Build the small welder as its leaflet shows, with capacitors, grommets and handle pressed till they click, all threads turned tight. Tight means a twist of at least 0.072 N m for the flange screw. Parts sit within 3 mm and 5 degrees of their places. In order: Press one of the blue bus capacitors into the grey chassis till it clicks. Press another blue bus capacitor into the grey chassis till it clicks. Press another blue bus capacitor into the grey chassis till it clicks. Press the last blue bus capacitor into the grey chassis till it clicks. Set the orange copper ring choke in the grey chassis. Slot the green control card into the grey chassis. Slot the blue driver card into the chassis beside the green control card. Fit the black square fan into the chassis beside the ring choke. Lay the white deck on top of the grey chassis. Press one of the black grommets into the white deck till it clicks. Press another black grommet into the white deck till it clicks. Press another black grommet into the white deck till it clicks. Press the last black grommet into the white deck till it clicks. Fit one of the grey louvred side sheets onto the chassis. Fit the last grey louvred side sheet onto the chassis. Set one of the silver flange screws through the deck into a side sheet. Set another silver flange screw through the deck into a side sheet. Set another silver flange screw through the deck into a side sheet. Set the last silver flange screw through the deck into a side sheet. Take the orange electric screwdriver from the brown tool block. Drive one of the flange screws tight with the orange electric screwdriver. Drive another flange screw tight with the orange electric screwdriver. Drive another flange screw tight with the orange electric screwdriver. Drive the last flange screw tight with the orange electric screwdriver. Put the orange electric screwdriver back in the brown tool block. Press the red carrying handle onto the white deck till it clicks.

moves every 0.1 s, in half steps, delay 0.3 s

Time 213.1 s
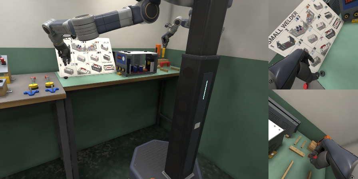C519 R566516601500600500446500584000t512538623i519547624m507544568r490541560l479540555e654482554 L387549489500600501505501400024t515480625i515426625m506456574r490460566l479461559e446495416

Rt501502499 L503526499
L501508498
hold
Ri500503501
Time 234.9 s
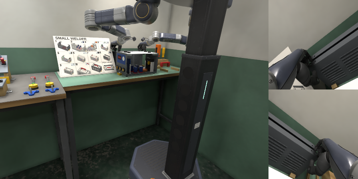C519 R513534609481594529449465579020t517523606i517571608m506544574r490540566l479539559e616501573 L459534574480594529551535422021t517478606i517428608m506456574r490460566l479461560e439481473

R505492493481500488500t500507499i501493498m500500498r500501498l500500498 L505494493479500487500t500493499i501507498m500500498r500500498l500500498
R504492495483500489500t501512497i502488496m500500497r500500497l501500497 L505492493483500489500t500498500i500503499m500500499r500500499l501500500
R502494494485500490500t501514495i502487495m500500497r500500497 L502494494487500490500t501493498i501507498m500500498r500500498l500500498
R502496494490500494500t500496501i499504502m500500502r500500502l500500502 L502496494491500494500t501489496i502510496m500500497r500500497l501500497
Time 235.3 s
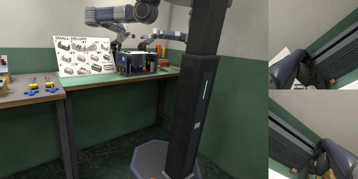C519 R514533608488598517447479582017t517525606i517569607m506544574r490540566l479539559e614495576 L460534572488598517554520418017t517476606i517431607m506456574r490460566l479461559e439475475

Ri498506503m500500502r500500502l500500502 Lt500502501i499497502m500500502r500500501l500500501
Rt499494501i498507503m500500502r500500502 Li499495502m500500502l500500502
Rt500497501i500501501m500500501r500500501l500500501 L501498498500500500500i499497502m500500503
Rt501504500i501495500 Lt501497499i501505499m500500499r500499500l501500500
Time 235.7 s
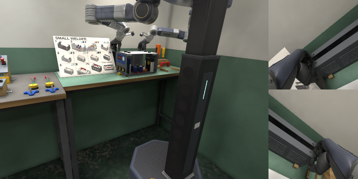C519 R514533607493599509446488583014t517527606i517567607m506544573r490540565l479539559e612492577 L461533571493599510554512417010t517471605i518435606m506456571r490460563l479461557e439474476

Rt501505500 Lt501494498i501507498m500500497r500499498l500500498
Ri500494500 Lt501496500i501505500m500500501r500500501l500500501
Rt500503500i500494500 Lt500500501i500501501m500500502r500500501l500500501
Rt499498500i500499499 Lt500497499i501504499m500500501r500501500l501500500
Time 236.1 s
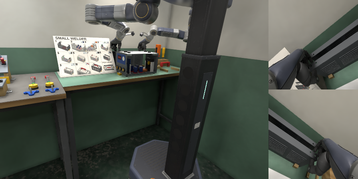C519 R514533607493599509446488583013t518527606i518566608m506544574r490540566l478539559e612492577 L461533571493599510554512417011t517472605i518436607m506456572r490459565l479461559e439474476

R501498498t500503498i501494497m500500499r500500498l501500499 Lt500491496i501509495m500500497r500500497l501500497
Rt500510495i502490493m500500497r500500497l501500497 Lt501486494i502513493
Rt501514494i502487493 Lm500500497r500500497
Rm500500497r500500497l501500497 Lt502485493i503514493m500500497r500500497l500500498
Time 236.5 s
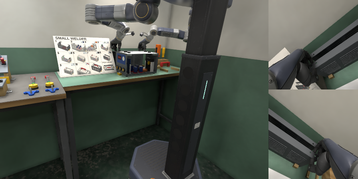C519 R514533607493599509446488583012t517527606i518564608m506544574r490540566l479539559e612492577 L461533571493599510554512417009t518471606i518437607m506457573r490460565l479461558e439474476

Rt501515493i502487495m500500497r500500497l501500497 Lm500500497l501500498
R501498498m500500497 L500498500m500500497r500500497l501499498
R501494498m500500497r500500497l500500498 L502494501m500500497r500500497l500499498e500488504
R501486498m500500497r500500497l500500498 L502486501e502486505
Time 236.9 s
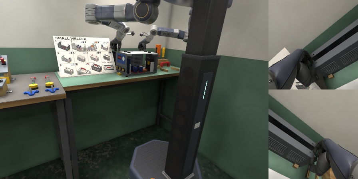C519 R514533607493599510446488583009t517529607i518562606m506544569r490540562l479539555e612492577 L460533571493599510555512417009t518471606i519437607m506457568r490460561l479461555e439473476

R501478498 L503478499m500500497r500499497l500500498
R501468496502500501500m500500497r500501498l500501498 L504468495
R503462493504500501500t501510494i502490496 L505462493502500501500m500499498l500499498
R504452491t501507495i501493497m500501499r499502499l500501500 L503452493504500501500
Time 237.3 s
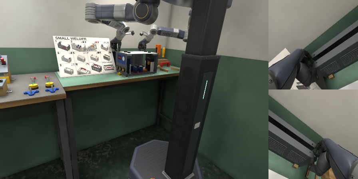C519 R514530607493599509446489583009t517529607i518562608m506544566r491540559l479539553e612491577 L460531572493599510555512417009t518470607i519437608m506456566r491460558l479460553e439471476

R504444491504500501500t501504497i501496499m500501501r499502500l500501501e499472508 L504444491505502504500m500499499r499499499e499470493
R502432490506500502500t500503497m500500503r499501502l500500502e499464508 L504432491e500462489
R502422490m500499504r500500503l500500503e494460509 L504422489502500501500e501460492
R503414488r500499503e493456508 L503414488502500501500r500498500l500499500e504456491
